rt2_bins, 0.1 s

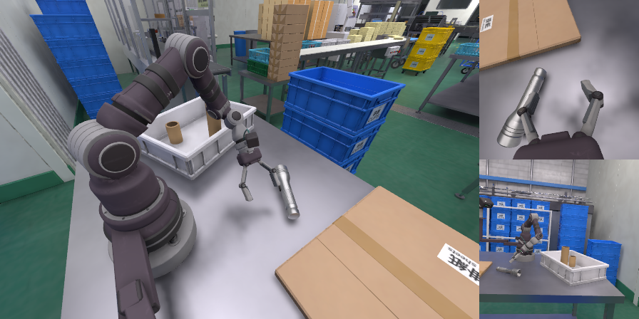R 251 -60 864, 0 -71 -71, -100 0 0, 74. Camera 47 -268 1197, 42 65 -64, 84 -54 0

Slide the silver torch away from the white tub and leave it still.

0 127 125 122 128 128 128 95
